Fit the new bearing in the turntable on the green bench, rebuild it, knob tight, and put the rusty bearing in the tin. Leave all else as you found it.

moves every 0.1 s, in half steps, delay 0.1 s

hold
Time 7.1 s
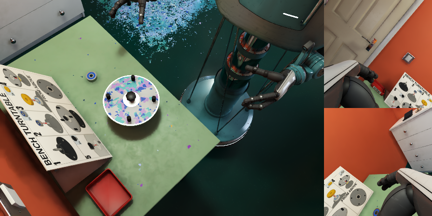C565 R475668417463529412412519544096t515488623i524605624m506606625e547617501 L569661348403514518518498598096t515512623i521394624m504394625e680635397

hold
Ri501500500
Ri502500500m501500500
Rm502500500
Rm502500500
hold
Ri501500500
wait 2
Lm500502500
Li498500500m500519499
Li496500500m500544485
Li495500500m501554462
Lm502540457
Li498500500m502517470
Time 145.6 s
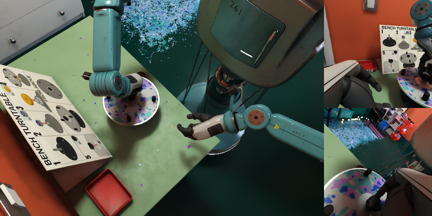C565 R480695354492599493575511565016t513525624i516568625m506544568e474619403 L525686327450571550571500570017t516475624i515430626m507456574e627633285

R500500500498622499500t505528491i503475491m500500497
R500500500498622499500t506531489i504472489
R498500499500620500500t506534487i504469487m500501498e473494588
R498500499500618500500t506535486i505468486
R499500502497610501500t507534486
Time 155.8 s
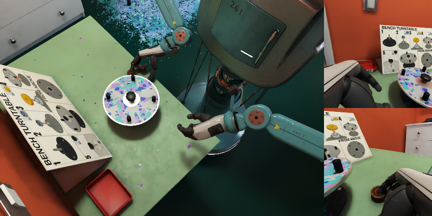C565 R486719390471570435408498539037t515512624i516584625m506544574e496655469 L525686327450571550571500570017t516475624i515430626m507456574e627633285

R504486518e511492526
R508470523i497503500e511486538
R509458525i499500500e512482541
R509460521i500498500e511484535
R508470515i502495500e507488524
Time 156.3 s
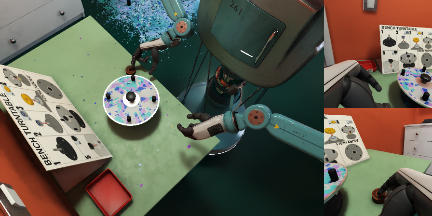C565 R488712395472571435408500539039t515512624i512588625m506544574e499653475 L525686327450571550571500570017t516475624i515430626m507456574e627633285

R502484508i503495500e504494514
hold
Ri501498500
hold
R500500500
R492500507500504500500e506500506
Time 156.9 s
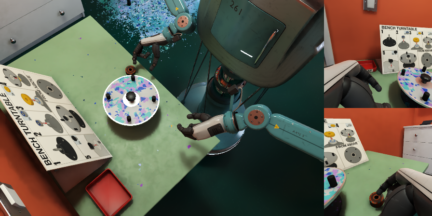C565 R489709396472571435408500539036t515512624i515582625m506544574e500651479 L525686327450571550571500570017t516475624i515430626m507456574e627633285

R478500515500512500500e514500512
R464502524500520500500e523502517
R453506527500524500500e527506517
R459518517500518500500e530514507
R470532497500510500500e533522493
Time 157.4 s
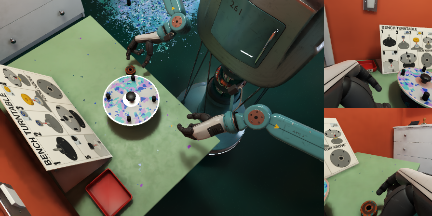C565 R480710401464571440414500552036t515512624i515582625m506544574e504652482 L525686327450571550571500570017t516475624i515430626m507456574e627633285

R483538486e534528484
R488536484t500501500i500498500e533526486
R491528486t500504500i500495500e527522487
R492522489i500495500e520516488
R495514493
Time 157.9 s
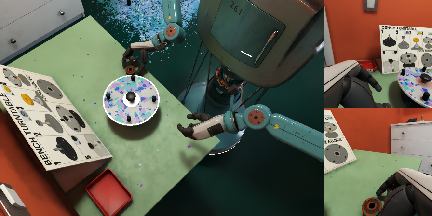C565 R476718398462571441416500554032t515514624i515579625m506544574e512658479 L525686327450571550571500570017t516475624i515430626m507456574e627633285

Rt500499500
Rt500502500i500497500
Rt501509499i501491499m500500498
Rt500503500i500497500m500500501
Ri500499500m500500501
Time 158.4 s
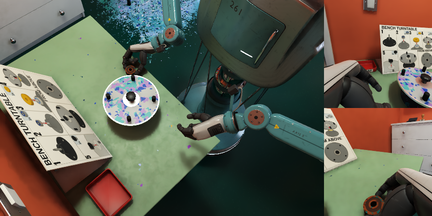C565 R475720397462571441416500554024t516519624i515573625m506544573e513659478 L525686327450571550571500570017t516475624i515430626m507456574e627633285

Rt500505499i500494499m500500501
Rt500513498i501487498m500500497
Rt501518496i502482496
Rm500500497
Rt501519496i502482495m500500497
Rm500500497
Rm500500497
Rt502519496m500500497
hold
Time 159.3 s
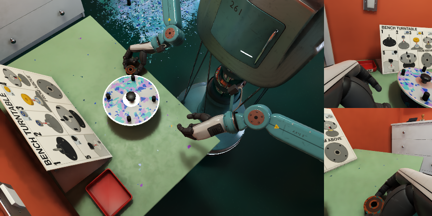C565 R475720397462571441416500554022t515520624i515571625m506544568e513659478 L525686327450571550571500570017t516475624i515430626m507456574e627633285

R500486500i503483496m500500497e511500506
R500470500e518498512
R503454499
R501442498m500501498
R499428490
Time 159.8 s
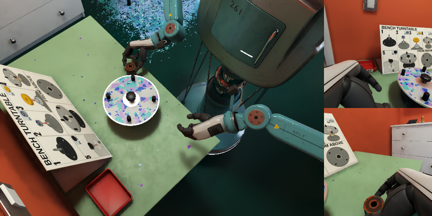C565 R476712397462571441416500554022t515520624i516571625m506544564e515658480 L525686327450571550571500570017t516475624i515430626m507456574e627633285

R500416479
R500408470499498502500e482500488
R498406462499496502500e477506476
R498418444500494500500e482522454
R499434427500494500500e489536428
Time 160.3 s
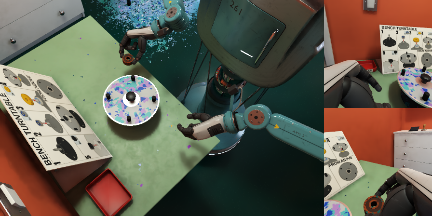C565 R475690390463571440415500552023t515520624i516571625m506545563e511658479 L525686327450571550571500570017t516475624i515430626m507456574e627633285

R499458409500494500500e492540409
R498480399499492502500e493536403
R498494394499490502500e494528401
R498498394500490500500e495520404
R499498397498492499500e497512405
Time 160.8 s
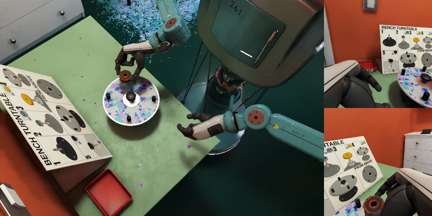C565 R475682365467571438411499546023t515520624i516571625m506545563e509667456 L525686327450571550571500570017t516475624i515430626m507456574e627633285

R499500397498492499500e498504408
R499500397500490500500e497498410
R500500395500490500500e489490410
R498500394498490499500e487482411
R497500396498490499500e492478414
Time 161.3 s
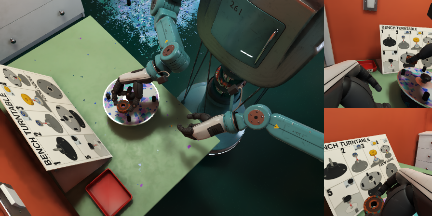C565 R475682337472571435408500539023t515520624i516571625m506545563e508668430 L525686327450571550571500571017t516475624i515430626m507456574e627633285

R499500397500492500500e501476414
R499504397500492500500e507472415
R499524406498492499500e510472426
R499548418498492499500e507470436
R499564438500494500500e498470449
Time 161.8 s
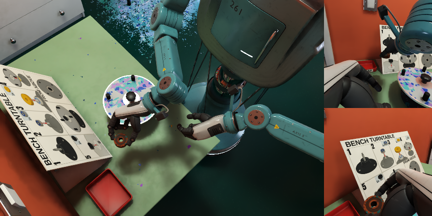C565 R475686310477571433405500532023t515520624i516571625m506545563e509661408 L525686327450571550571500571017t516475624i515430626m507456574e627633285

R500568459500496500500e491472461
R499558477e494478474
R498538487498498499500t503518496e497486480
R498520495
hold
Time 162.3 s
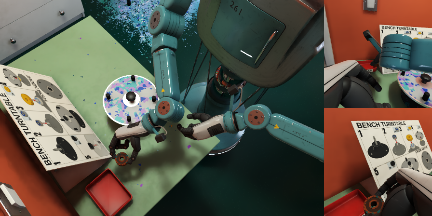C565 R475699301479571432404500530023t516520624i516571625m506545563e508654397 L525686327450571550571500570017t516475624i515430626m507456574e627633285

hold
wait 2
R498500504500502500500 B500500501
R494500506 B500500503
R493500510500502500500 B500500505
R491500513500502500500 B501501507
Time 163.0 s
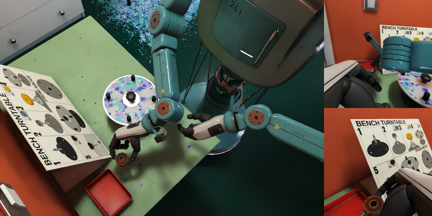C565 R475700301479571432405500530023t516520624i516571625m506545563e508654397 L525686327450571550571500571017t516475624i515430626m507456574e627633285

R490500515500504500500 B501501508
R486500517500504500500 B501501510
R484498521500504500500 B501501511
R482498527500506500500 B501501513
R482500527500506500500 B501501514
